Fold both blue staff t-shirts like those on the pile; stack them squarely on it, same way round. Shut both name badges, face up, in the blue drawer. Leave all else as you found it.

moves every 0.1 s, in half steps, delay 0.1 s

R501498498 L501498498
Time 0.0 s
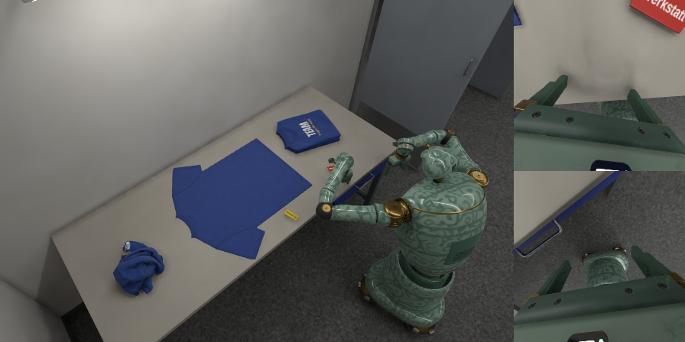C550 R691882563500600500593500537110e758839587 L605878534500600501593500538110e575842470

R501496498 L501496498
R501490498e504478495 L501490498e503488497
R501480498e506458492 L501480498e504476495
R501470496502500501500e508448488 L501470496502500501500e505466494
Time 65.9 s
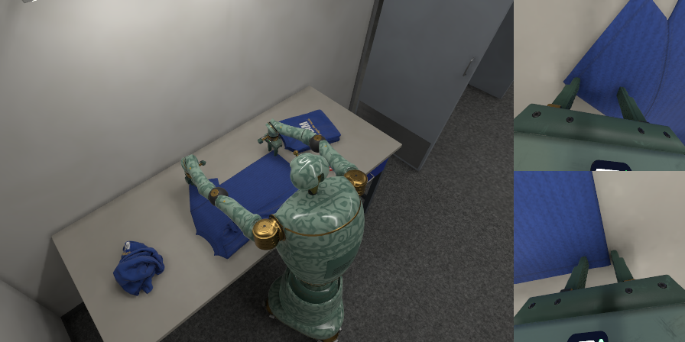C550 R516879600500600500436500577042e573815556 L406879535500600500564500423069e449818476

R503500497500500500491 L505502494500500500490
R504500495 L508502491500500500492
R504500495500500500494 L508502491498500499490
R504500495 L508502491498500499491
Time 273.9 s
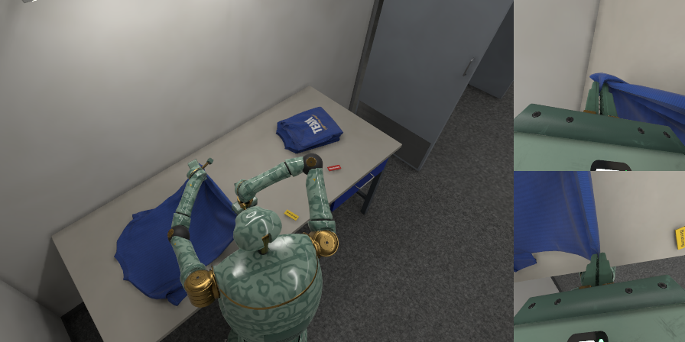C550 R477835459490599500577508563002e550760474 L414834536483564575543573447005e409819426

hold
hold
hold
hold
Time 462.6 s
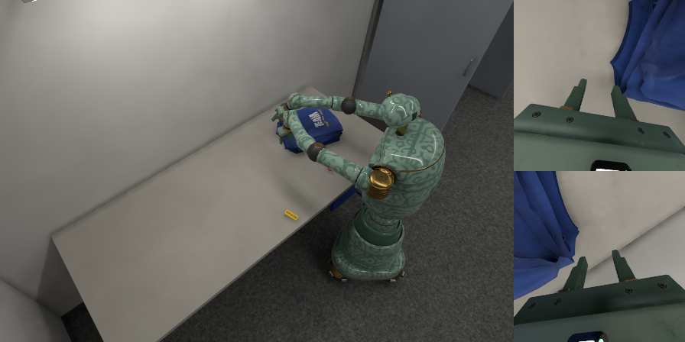C550 R524845641452585522418465455046e622797616 L534848594492599514591502540046e564790518

R548440499484518485500 L506472469492498497500
R551444499484518485500 L506474472492498497500
R553450500485518483500 L508478473492500497500
R554458501487520485500 L508480473492500497500
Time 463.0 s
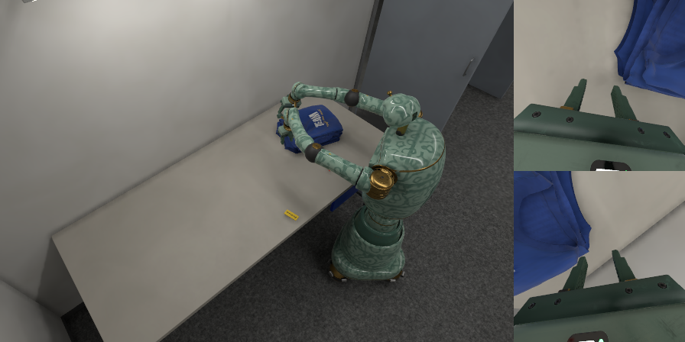C550 R534832641463591518409469471046e626791622 L535843588493599509591502541046e560786513

R554462501487524488500 L506482472494500498500
R558466504487526490500 L505484474
R560468503489528492500 L505486474497500498500
R560468503492530491500 L505486474
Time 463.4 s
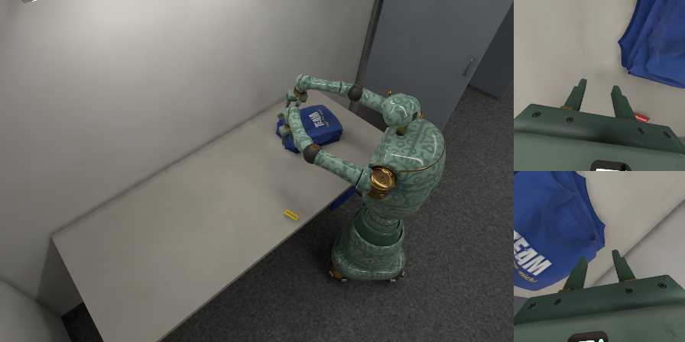C550 R546825641473595514404475490046e632788628 L536839582494600506591503541046e558783508

R562470504492530491500 L507488475497500498500
R565472504490530490500e535472529 L505488474
R566472505490530490500 L504488475497500498500
R566474505492530491500 L504488475
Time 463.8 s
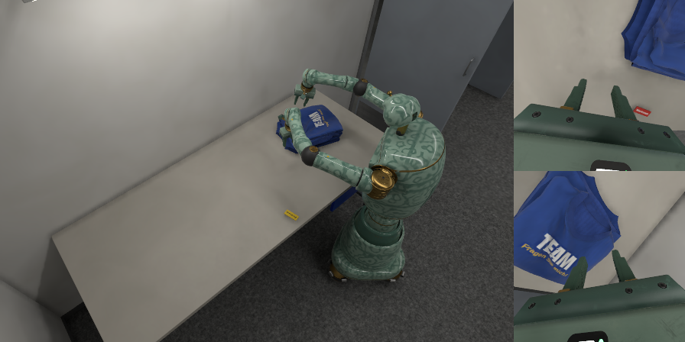C550 R559819642482598513403481513046e640783635 L537837577496600504591502541046e555781503

R568478506490530493500 L504490475497500498500
R570478508489530492500 L504490475
R572480507489530492500 L504490475497500498500
R574482506490530490500 L505490476
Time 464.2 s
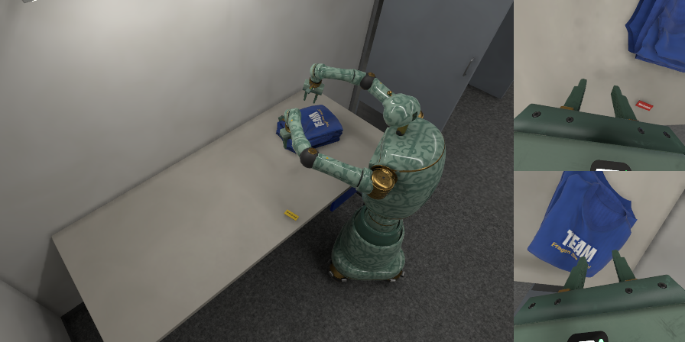C550 R573814644490599509407487535046e650778641 L538835572497600503591501541046e553779499

R575486507490530490500 L504492478498500496500
R576488510489530492500 L503496477
R577492511489530492500 L503498477498500499500
R574494509492528491500 L503496480498500499500
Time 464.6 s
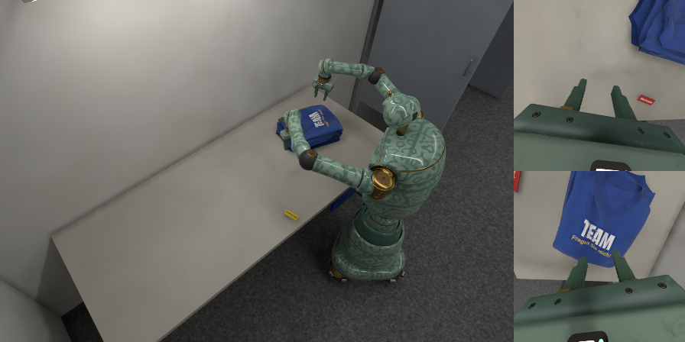C550 R589811646496600503417495556046e663774646 L538833567499600501591500541046e552778494

R549496505495518494500 L502496487498500499500
hold
hold
R501500498
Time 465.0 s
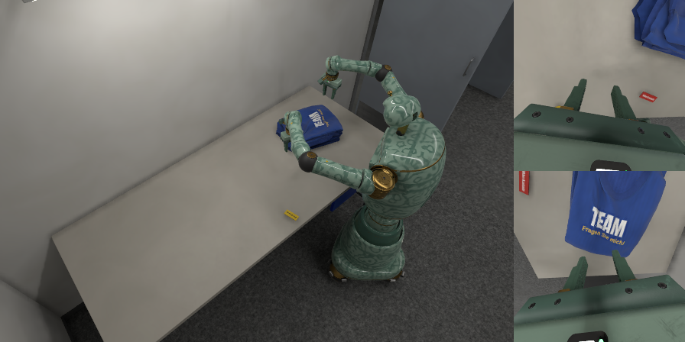C550 R597811646500600500423500564046e667773647 L538833565500600500591500541046e551778493

hold
L506500499500502500500
R502502494502498504500 L521502499500514500500
R503506490504498505503 L540506500500526500503
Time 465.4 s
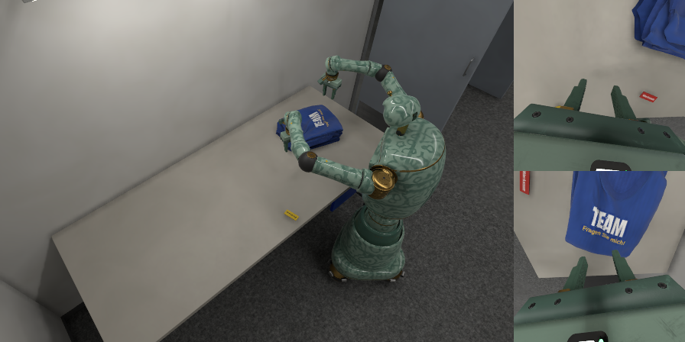C550 R597811646500600500423500564046e668774647 L539833565500600500592500539046e551778493

R505508486505498506500 L552506502500532500500
R505508486504498508500 L552508502500532500500
R504510485504496508500 L549510502500534500500
R502510484505496506500 L549512502498534499500
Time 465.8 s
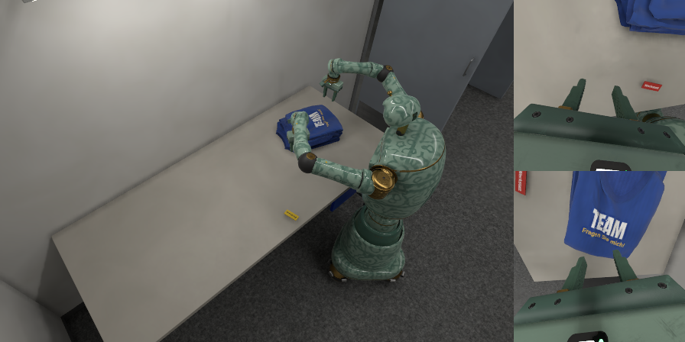C550 R598813644494600504422493563049e671776648 L549835565499600500599501516049e551779493

R504510485505498506500 L547514501500532497500
R504508485505498506503 L547514501501532498503
R504510485505498506500 L547514501500532500500
R502510484504498508500 L547516501500534500500
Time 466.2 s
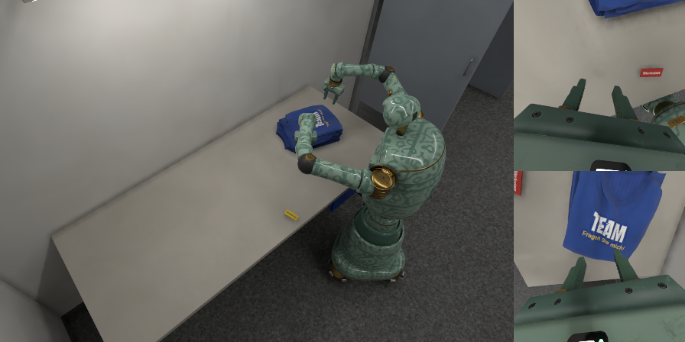C550 R598815640489599508421487561052e674778649 L560838565500600500600500492052e551782494

R502510484504496508500 L547518501500532500500
R503510482505496506500 L546518500500532500500
R505512484505498506500 L546518500501532498500
R504512485505498506503 L544520501501534498503
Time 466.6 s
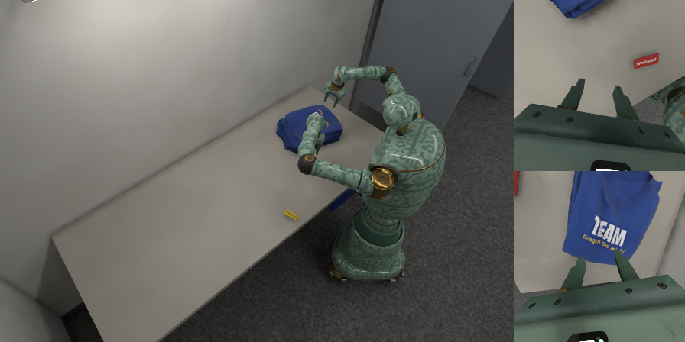C550 R599818637484598511421480558052e676780650 L569842566499600500594501467052e551786496

R502512484504498508500 L544520501500532500500
R503512482504496508500 L542520501500532500500
R503512482505496506500 L543520500500532500500
R503512482505498506500 L543522500500534500500
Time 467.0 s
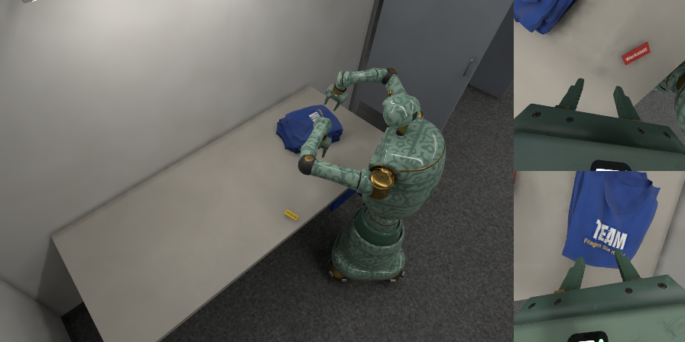C550 R599821634478597514421474556055e678782650 L579847566500600500584500445055e553790499

R503512482504498508500 L541524499500534500500
R502514484506496509503 L540524500500532500500
R503514482507496508500 L540526500500534500500
R503514482507498508500 L538528499500534500500
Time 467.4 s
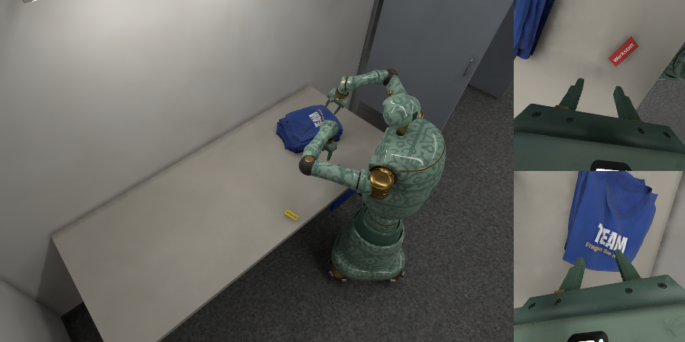C550 R599824630472594518422467553058e679784651 L588853566500600500567500426055e554796502

R503514482506498509500 L538530499501534498500
R503516482506496509500 L539532502501534498500
R502516481507496508500 L537534501500534500500
R502516481505496506503 L538536499500534500500
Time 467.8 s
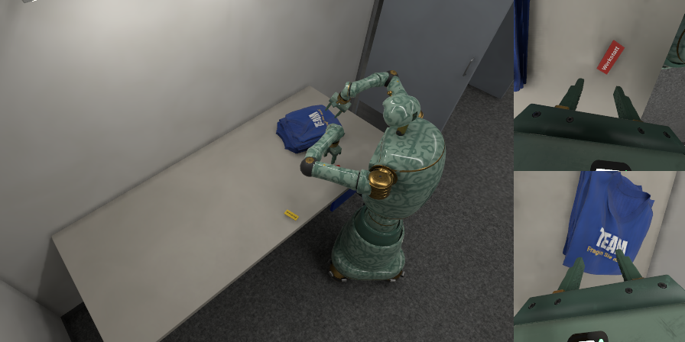C550 R600827626466591522423460549058e681787651 L596860566500600500546500411055e557803506

R501516478504496508500 L536538499500532500500
R503514480506498509500 L533534500500530500500
R501508488 L521520499500520500500
R501502496 L508506499
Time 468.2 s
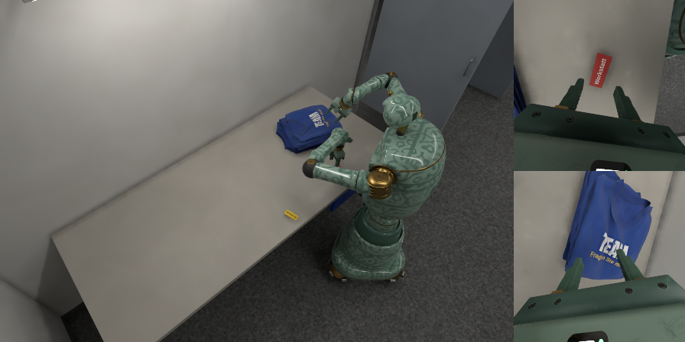C550 R600831622460588525425453546061e681789651 L603867566500600500524500403055e560809508

hold
hold
hold
hold
L502514501500500500497
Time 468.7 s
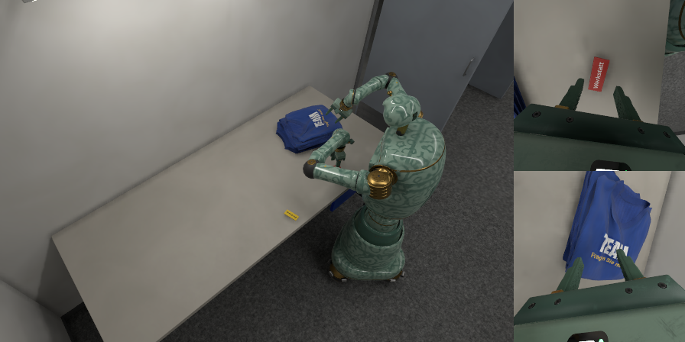C550 R600831622460588525425453546061e681789651 L603868566500600500523500403055e560809508

L506528502500500500493
L506532502
L504528501
L504524501
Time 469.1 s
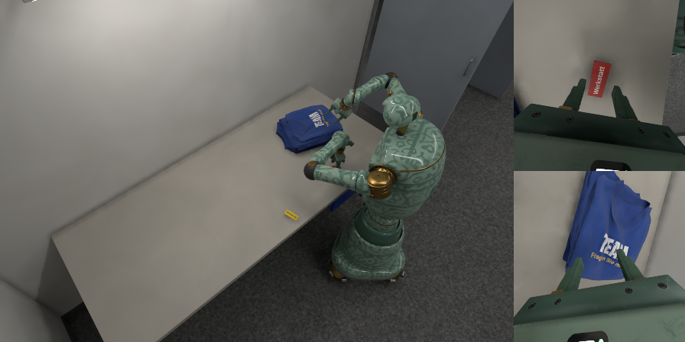C550 R600831622460588525425453546061e681789651 L604874567500600500523500403048e562813509

L502522501
L501520498
L501516498500500500497
L500508500
